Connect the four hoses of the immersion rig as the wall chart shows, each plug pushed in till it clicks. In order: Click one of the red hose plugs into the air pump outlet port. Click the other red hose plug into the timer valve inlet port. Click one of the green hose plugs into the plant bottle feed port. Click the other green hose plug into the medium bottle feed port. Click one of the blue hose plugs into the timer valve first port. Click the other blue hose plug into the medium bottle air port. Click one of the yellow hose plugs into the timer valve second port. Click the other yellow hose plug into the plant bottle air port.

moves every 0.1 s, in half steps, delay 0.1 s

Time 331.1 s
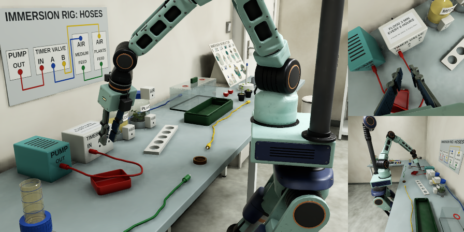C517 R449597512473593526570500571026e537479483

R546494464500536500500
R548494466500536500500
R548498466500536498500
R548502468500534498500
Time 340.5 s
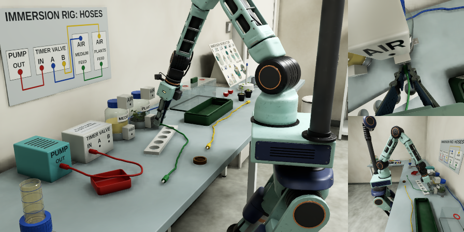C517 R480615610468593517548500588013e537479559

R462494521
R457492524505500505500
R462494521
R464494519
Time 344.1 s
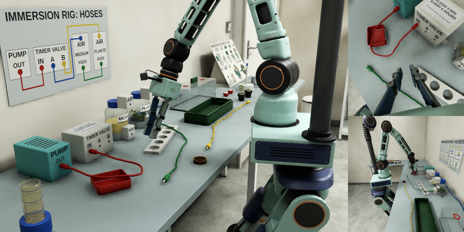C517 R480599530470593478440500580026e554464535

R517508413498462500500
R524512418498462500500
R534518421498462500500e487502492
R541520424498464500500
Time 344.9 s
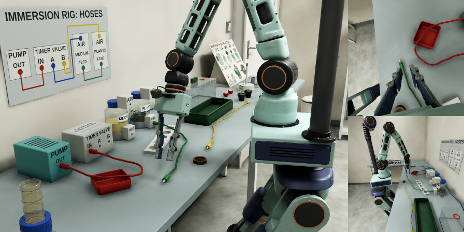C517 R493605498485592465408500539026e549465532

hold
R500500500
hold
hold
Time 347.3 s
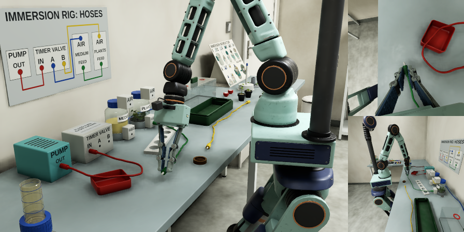C517 R492611495486592463406500535013e540470536

R450462569500532500500
R451468571500536500500
R452472569500538500500
R458476566502536500500
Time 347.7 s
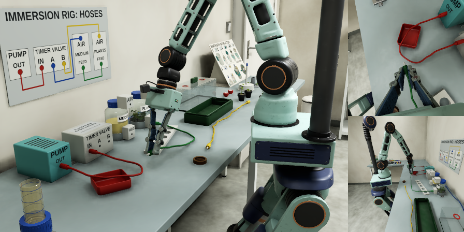C517 R482602509478592467418501558013e547466534

R463480561502536500500
R471484556500536502500
R479488553500536502500
R484490548500536500500
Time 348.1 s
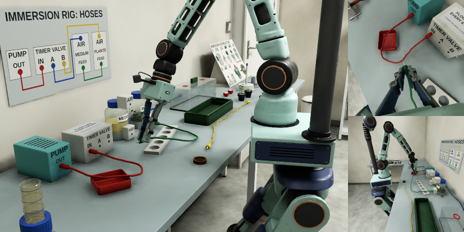C517 R475599521471592474434500575013e550465533

R488494544500536500500
R491496543502536500500
R495498541502536500500
R497498541500536500500
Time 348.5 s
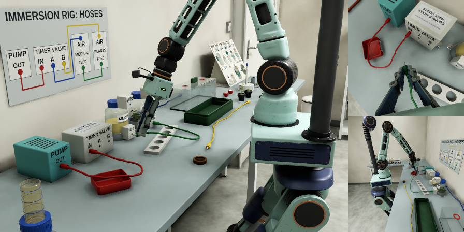C517 R472597532464592484461500592013e551464532

R497500541500536500500
R497498541500536500500
R495498541502536500500
R495500541502536500500
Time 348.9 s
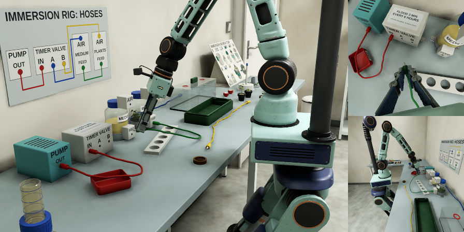C517 R471597541461592495487501599013e552464531

R497502541500536502500
R500502544500536502500
R502506548500536500500
R503512552500536500500
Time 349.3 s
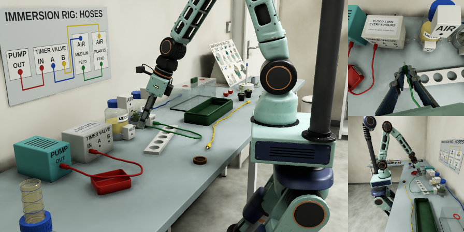C517 R470597551461592505514500599013e551464528

R505520558500536500500
R506530562500534500500
R502544564502530500500
R493552555502522500500
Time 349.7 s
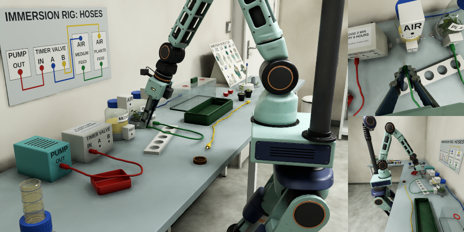C517 R471601562463592514537501593013e544467528

R482550535500512500500
R478542519
R479536511
R485524506
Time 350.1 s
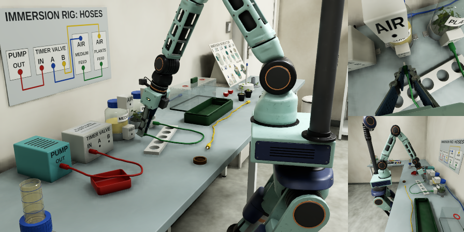C517 R467613571465592518547500588013e533473534

hold
R500500500
hold
hold
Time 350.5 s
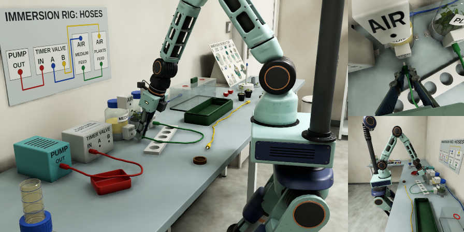C517 R466615571465592518547500588013e531475537

R497500508
R494498515500502500500
R490500515
R489500511
R489500509
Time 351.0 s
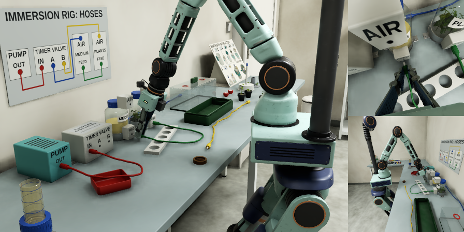C517 R465615573465592518548501588013e530476538

R489500507
R489498505502500502500
R489500507
R489500505
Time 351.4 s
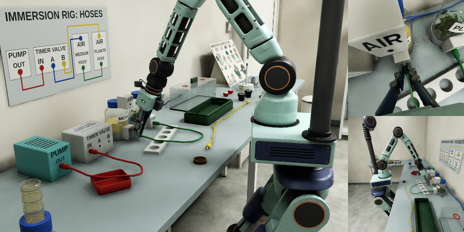C517 R463615575465592519548500588013e529476538

hold
R491500505
hold
R489498507
R477498513502500504500
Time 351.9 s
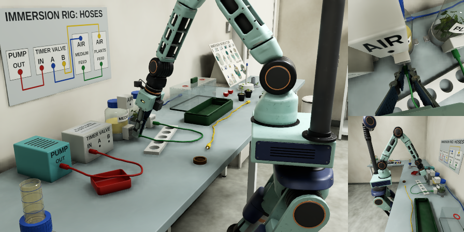C517 R463615575465592519548500588013e528477537

R466496518505500505500
R460494521505500507500
R453492526
R453492526
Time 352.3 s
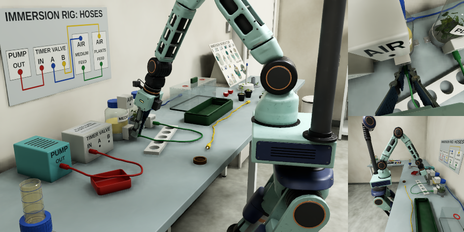C517 R462615575466592518547500588013e527478537

R462492521
R474494515507502509500
R487496508505502505500
R496498502502500504500
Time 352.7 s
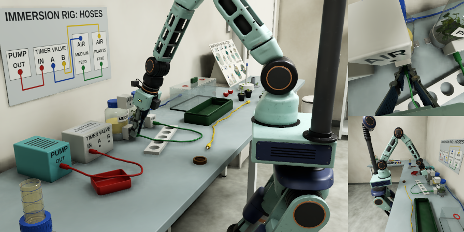C517 R460615576467593518548500588013e526478536

R504500499500500502500
R506500499
hold
hold
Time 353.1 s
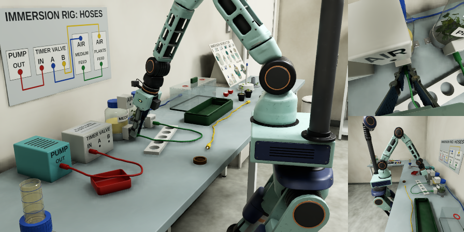C517 R461615576466592518548500588013e527477537

R506500499500500500513
hold
hold
hold
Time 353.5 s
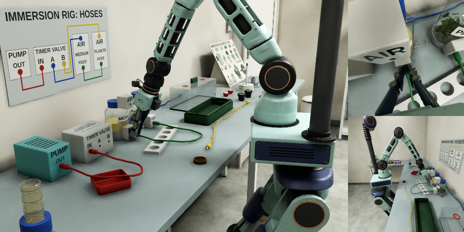C517 R461615576466592518547500588016e527477537

hold
hold
R504488498
R511468493
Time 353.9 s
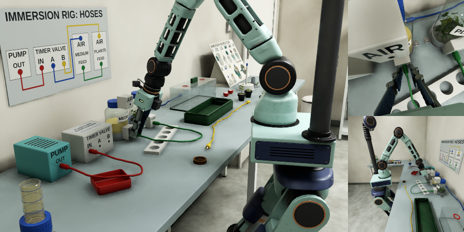C517 R462614576466592518548500588026e527477537

R519444491500496500500
R524428495502490498500e554464463
R525424503501480496500e557466473
R520432512501470494500e554474495
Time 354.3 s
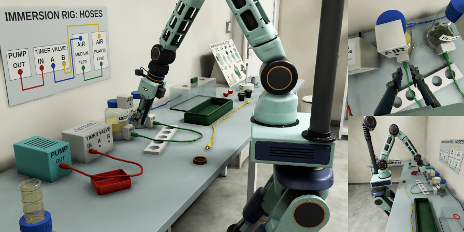C517 R466601574466592517543499591026e536471531

R517438520501466494497e548480510
R515438522503464494500e544484511
R513440521503464494500
R511444523503464494500
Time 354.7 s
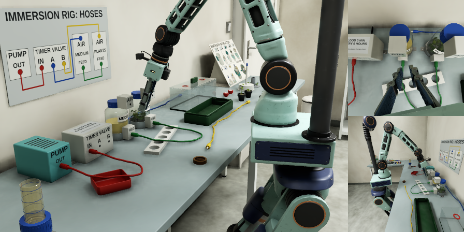C517 R469589578466593511521497598023e547466532

R503450526503464494500
R495454527505464495500
R488462530505464495500
R480468533505464495500
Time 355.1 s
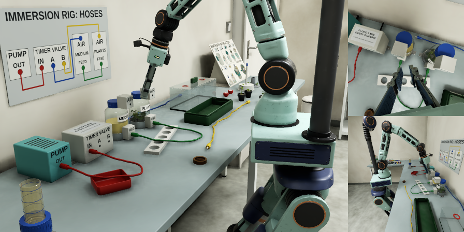C517 R469576584468595504490493599023e551465534

R472476536505464495500
R464482537505464495500
R456486538506464497500
R451492541506464497500
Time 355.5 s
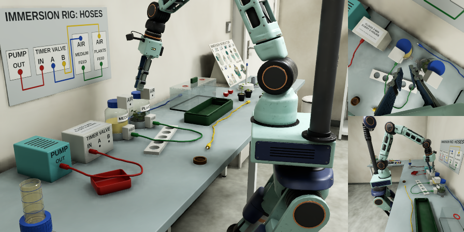C517 R463571592471596499462490592023e545468539

R451498541506464499500
R449502543506464499500
R447512543506464499500
R443528544508466499500
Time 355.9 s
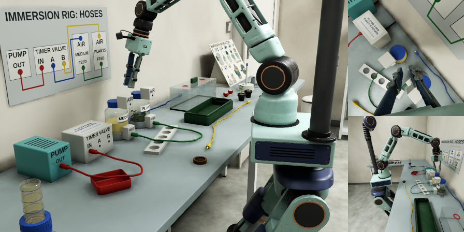C517 R452571601474596495438488578023e535476548

R443548544508466501500
R449568539506470501500
R454582534504474501500
R459586529504478503500
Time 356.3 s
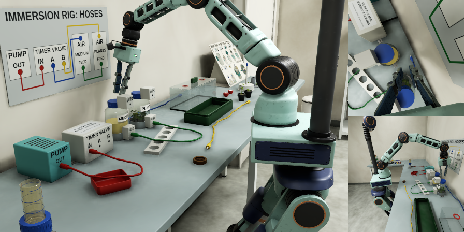C517 R440583610476597492421485560023e523489560

R467574524504484503500
R478552517504490501500
R487530508502494502500
hold
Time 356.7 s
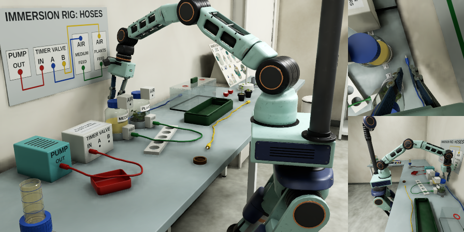C517 R434597614476597492415483550023e516503567

hold
R500498500
hold
R496510499
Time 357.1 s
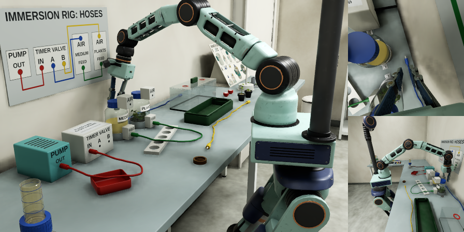C517 R433598614476597492415483549023e516504567

R490528497
R483544494500498498500
R479550493498498498500
R479552493
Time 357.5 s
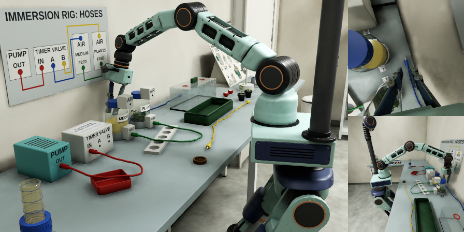C517 R431604613476597491414484549023e514507568

R481552494
R485546496500500500500
R492536499
R498526500498500498500
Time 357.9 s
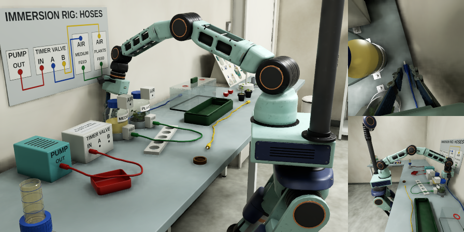C517 R427615612477597490414484549023e510516570

R506516497497500494500
R509510495495500493497
R509504493495500491500
R509504495495500493500
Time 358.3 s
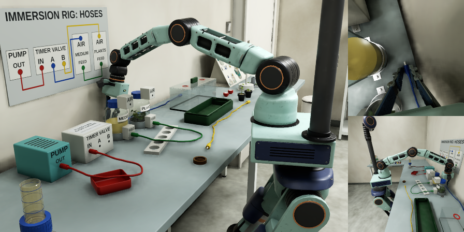C517 R428618612481597487414490549020e509520571

R506504497498500496500
R502502500
hold
hold
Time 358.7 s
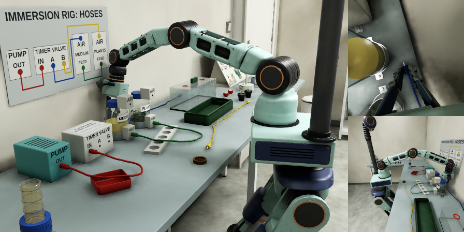C517 R429618611484598486413493549020e508523571

hold
hold
R500504500
R500508500
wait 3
R500508500500500500480
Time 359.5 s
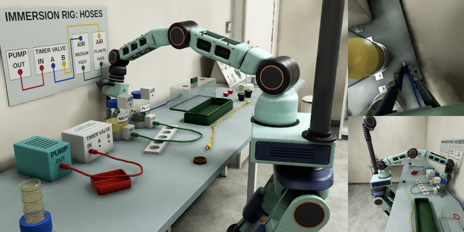C517 R429618611484598486413493549020e508523571

hold
hold
hold
hold
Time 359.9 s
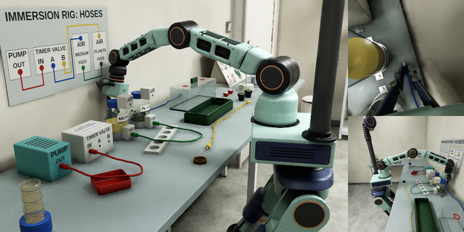C517 R429618611484598486413493549014e508523571

hold
R498494502
R498472502
R502438498500502500500
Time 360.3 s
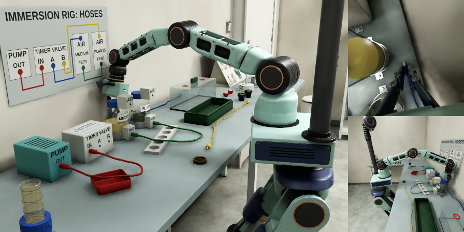C517 R429618611484598486413493549013e508523571

R505410495e508452481
R509400495500504498500e511450476
R511396493500506498500e518448484
R513394492500506500500e518448486
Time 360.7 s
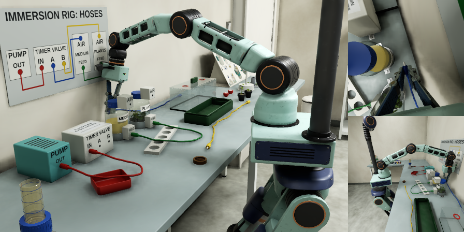C517 R431598610484598487415493552013e510513568

R513392492498506500500
R513394492498508498500
R515396494500508498500
R521398489500510500500
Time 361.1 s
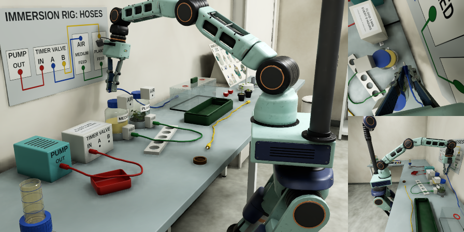C517 R433577609483598487417493556013e515503565

R526398485500512500500
R534402482498516498500
R542406481498520498500
R552412477498522498500
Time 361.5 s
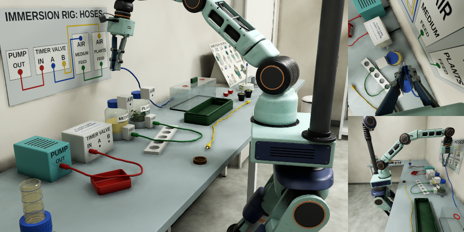C517 R440552606482598489424493565013e521492560

R561416472500526498500
R566430461500530498500
R566446449498534498500
R564468433498536498500
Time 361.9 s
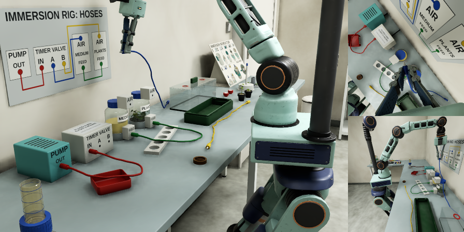C517 R453536598480598493440494580013e533477550

R557496422498536498500
R546522415498534498500
R535540411496532499500
R523554412496532499500
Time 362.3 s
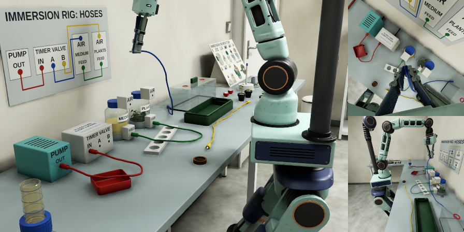C517 R465536581479598497463495593013e550465535

R513564416498532498500
R502570419498532498500
R490572423498532498500
R483576428496530499500
